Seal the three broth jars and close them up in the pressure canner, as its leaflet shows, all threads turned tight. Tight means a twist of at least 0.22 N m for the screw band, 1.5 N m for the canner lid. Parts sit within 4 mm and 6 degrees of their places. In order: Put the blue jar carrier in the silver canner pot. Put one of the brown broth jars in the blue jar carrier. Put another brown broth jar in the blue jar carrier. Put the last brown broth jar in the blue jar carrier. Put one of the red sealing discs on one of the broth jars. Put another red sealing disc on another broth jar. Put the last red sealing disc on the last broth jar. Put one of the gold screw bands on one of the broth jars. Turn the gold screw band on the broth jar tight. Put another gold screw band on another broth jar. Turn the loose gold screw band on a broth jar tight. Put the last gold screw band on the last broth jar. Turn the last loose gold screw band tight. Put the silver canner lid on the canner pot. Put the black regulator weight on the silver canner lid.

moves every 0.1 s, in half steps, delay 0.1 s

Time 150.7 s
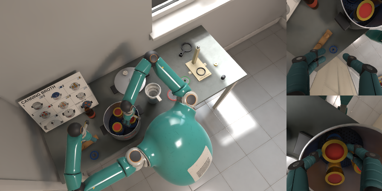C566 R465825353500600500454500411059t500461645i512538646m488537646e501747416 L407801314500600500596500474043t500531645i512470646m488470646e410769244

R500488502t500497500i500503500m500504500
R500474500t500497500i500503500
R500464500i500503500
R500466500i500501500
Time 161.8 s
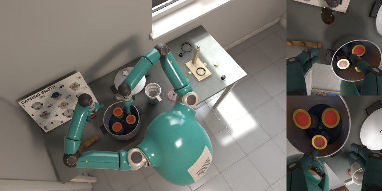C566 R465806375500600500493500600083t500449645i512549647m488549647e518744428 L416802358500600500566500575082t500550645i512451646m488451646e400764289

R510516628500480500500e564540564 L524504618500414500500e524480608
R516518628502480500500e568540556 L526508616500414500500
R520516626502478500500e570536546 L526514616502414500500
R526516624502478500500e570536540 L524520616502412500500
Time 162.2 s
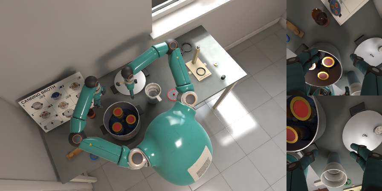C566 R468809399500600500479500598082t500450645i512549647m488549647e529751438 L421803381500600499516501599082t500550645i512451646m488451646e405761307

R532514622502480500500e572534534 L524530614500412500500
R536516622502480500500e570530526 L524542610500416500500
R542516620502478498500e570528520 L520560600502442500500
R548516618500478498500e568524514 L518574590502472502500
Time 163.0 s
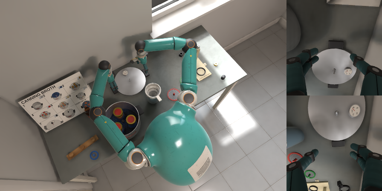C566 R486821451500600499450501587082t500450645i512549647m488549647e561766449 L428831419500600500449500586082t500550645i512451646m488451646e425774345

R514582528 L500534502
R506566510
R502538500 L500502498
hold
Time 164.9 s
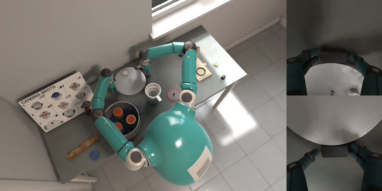C566 R488849454500600500449500586082t500450645i512549647m488549647e561774451 L426851419500600500450500586082t500550645i512451646m488451646e422785345

Rt500504500i500495500m500495500 Lt500493500i500505500m500506500
hold
Li500505500
Rt500502500i500495500m500495500 Lt500498500i500505500m500505500
Rt500502500i500495500m500495500 Li500505500m500505500
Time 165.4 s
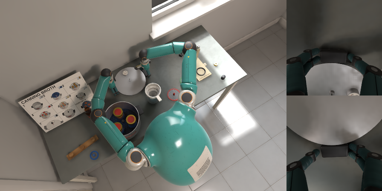C566 R488849454500600500449500586074t500453645i512545647m488545647e561774451 L426851419500600500450500586071t500544645i512456646m488456646e422785345

Ri500495500m500495500 Lt500496500i500501500m500501500
Rt500503500i500500499m500500499 Lm500499500
Rt500505500i500501500m500501500 Lt500495500i500499500m500499500
Rt500505500 Li500505500m500505500
Rt500505500 Lt500487498i500513499m500514499
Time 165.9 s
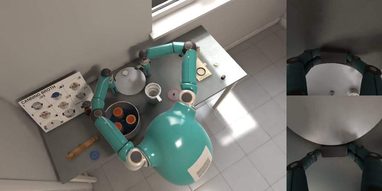C566 R488849454500600500449500586069t500457645i512543647m488543647e561774451 L426851419500600500450500586068t500541646i512456646m488456646e422785345

Rt500508500i500493500m500492500 Lt500478496i500520498m500521498
Rt500517497i500485498m500485498 Lt500476494i500521497m500521497
Rt500525495i500479497m500479497 Lt500474494i500521497m500521497
Li500521497
R500494500t500526494i500479497m500479497 L500494500m500521497
R500484500 L500484500
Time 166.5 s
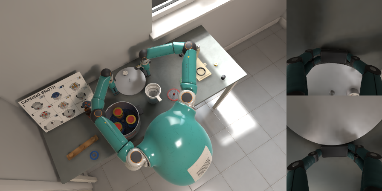C566 R488849454500600500449500586064t500460645i512541646m488541647e561774451 L426851419500600500450500586064t500540645i512459646m488459647e422785345

R500468500 L500468500
R500454500 L500454500
R500432500 L500434498
R498410500 L500408498
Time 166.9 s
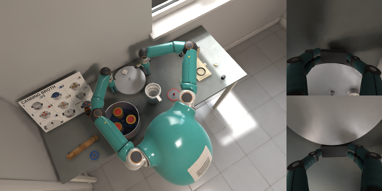C566 R488844454500600500449500586064t500460645i512541647m488541647e562773451 L426846419500600500450500586064t500540645i512459647m488459647e422783345

R496392494 L498390492
R494384484e496466490 L496382482
R490386470e488460488 L490388470
R484398454 L484398454
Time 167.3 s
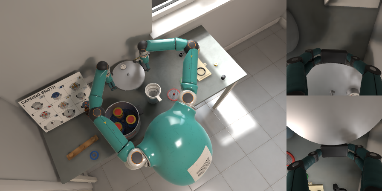C566 R487819452500600500449500586064t500460645i512541647m488541647e561765448 L425821417500600500449500586064t500540645i512459647m488459647e423769341

R468422462500484500500 L494420432500486502500
R446448490500456500500 L516446406500458502500
R430466510500438498500 L534466392500438500500e450458402
R410474506500426500500 L552474386500426498500e466448400
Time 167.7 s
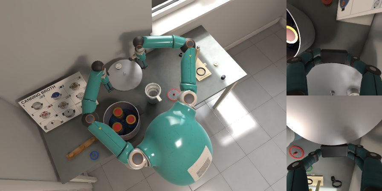C566 R479805447500600500432500573064t500460645i512541647m488541647e550761447 L426807400499600501433499574064t500540645i512459647m488459647e414759324

R390480494500416500500 L568480378498416498500e478446400
R374486474500408500500 L580486382498410500500e490452412
R362494456500406500500 L586492394498406500500e502456432
R376502448500418500500 L578500420498418498500e510462454
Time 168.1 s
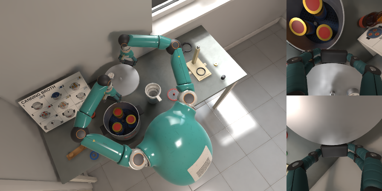C566 R458801446500600500403500526064t500460645i512541647m488541647e531760444 L438803378499600501404499527064t500540645i512459646m488459647e411750309

R404502452502438500500 L562502446498436498500
R444502470502462500500 L540502470498460500500
R478498492502486502500 L520500486
R498496508502498502500
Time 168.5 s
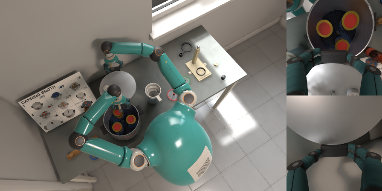C566 R437802434501600499403501477064t500460645i512541647m488541647e509762433 L451804366500600501403500478064t500540645i512459646m488459647e413744302

hold
hold
B498502500
L502498496498502500500 B492507500
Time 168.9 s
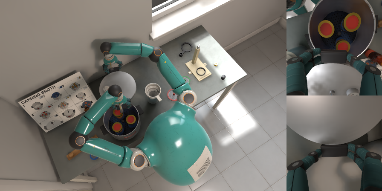C566 R436802434500600499403500475064t500460645i512541647m488541647e508762433 L452804366500600501403500476064t500540645i512459647m488459647e413744301

R504496508 B484514500
B477521500
B471527500
B466531499
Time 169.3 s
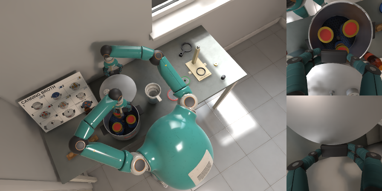C566 R437802426500600499403500475064t500460645i512541647m488541647e509762425 L453804358500600501403500476064t500540645i512459647m488459647e414744294

B464533499
B463533500
B465532500
B468530499
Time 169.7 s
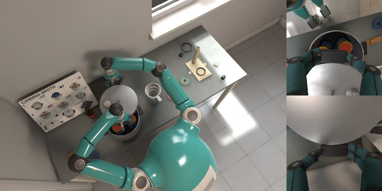C566 R440802403500600499403500475064t500460645i512541647m488541647e512762399 L456803334500600501403500476064t500540645i512459647m488459647e417744268

B472525499
B478519500
B486513500
B494506500
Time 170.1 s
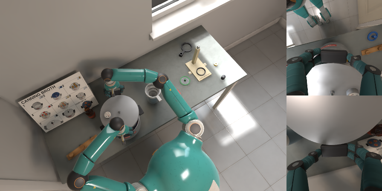C566 R442802388500600499403500475064t500460645i512541647m488541647e514762388 L457803320500600501403500476064t500540645i512459647m488459647e418744257

hold
hold
hold
hold
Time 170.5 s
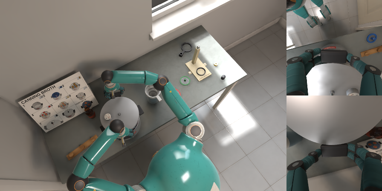C566 R442802387500600499403500475064t500460645i512541647m488541647e514762386 L457804319500600501403500476064t500540645i512459647m488459647e418744255

hold
hold
hold
R502510500500500500500 L502510500498500500500
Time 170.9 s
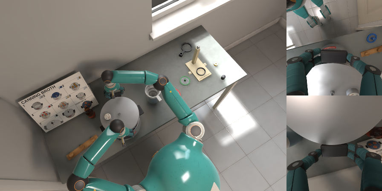C566 R442802387500600499403500475064t500460645i512541647m488541647e514762386 L457804319500600501403500476064t500540645i512459647m488459647e418744255

R504524500502500500500 L502524500
R506532504502502500500 L500532502
R508528506 L500530502500504500500
R506516504 L500518502
